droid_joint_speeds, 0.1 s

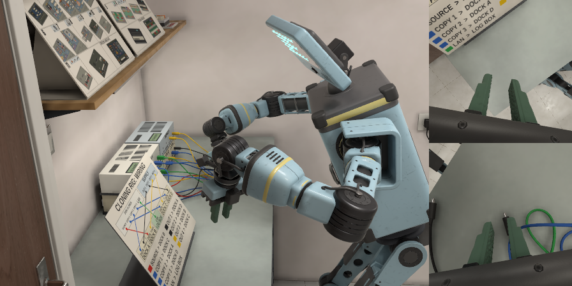R joints 94 46 -81 92 107 -85 -89, 459 -192 43, -33 37 -86, 74 67 0, 21. L joints 107 81 -67 112 101 -90 -17, 437 405 224, 19 -22 -96, -75 -66 0, 26. Torso joints 442. Base. Camera 290 1566 900, 12 -92 -37, -99 -11 -5

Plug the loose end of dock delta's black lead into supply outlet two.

[-0.06, -0.16, -0.03, -0.03, -0.07, -0.01, -0.11, 0.81, 0.00, 0.00, 0.00, 0.00, 0.00, 0.00, 0.01, 0.76, 0.000, 0.000, 0.000, 0.00]
